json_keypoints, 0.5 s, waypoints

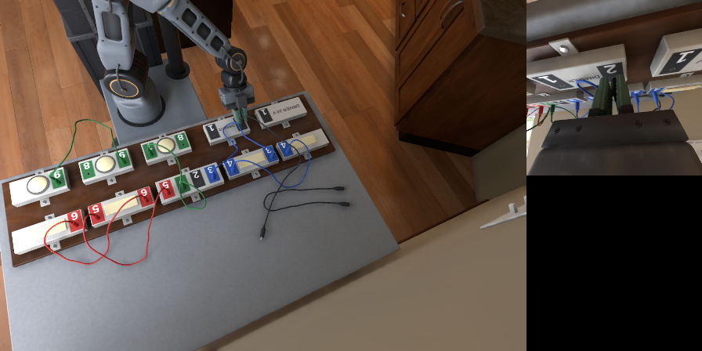R 264 280 51, 47 0 -88, 1 100 0, 11. Base. Camera 774 31 867, -33 26 -91, 41 91 11
{"arm": {"points": [207.8, 279.8, 156.8, 263.6, 264.4, 50.5, 263.8, 295.3, 50.6]}, "base": [0.0, 0.0, 0.000]}

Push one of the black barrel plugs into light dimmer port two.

{"arm": {"points": [209.5, 277.1, 145.4, 264.0, 268.5, 38.4, 263.4, 288.9, 38.4]}}
